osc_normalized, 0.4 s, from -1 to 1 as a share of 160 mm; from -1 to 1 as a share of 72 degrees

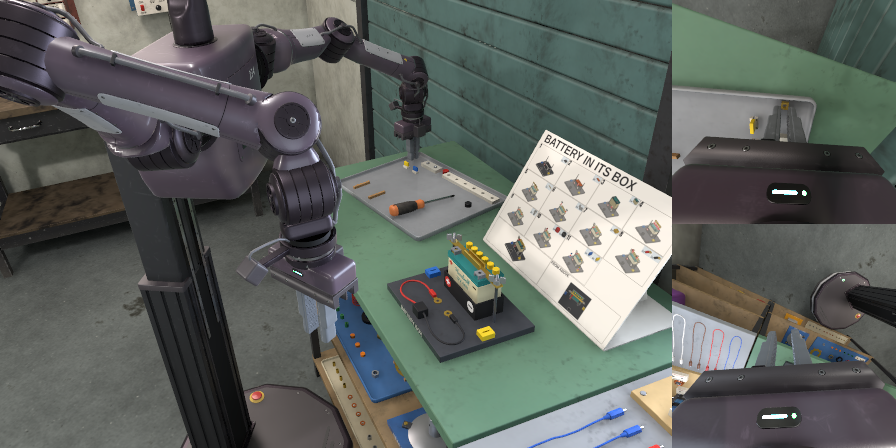R 355 -428 295, 0 0 -100, -87 50 1, 21. L 389 680 24, 0 0 -100, 74 67 0, 9. Base. Camera 531 -986 814, -21 83 -52, 98 19 -8

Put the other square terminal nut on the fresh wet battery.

[-0.001, 0.002, 0.001, 0.000, 0.000, 0.000, 0.62, 0.067, -0.330, 0.299, 0.002, -0.004, -0.097, 1.00, 0.000, 0.000, 0.000]
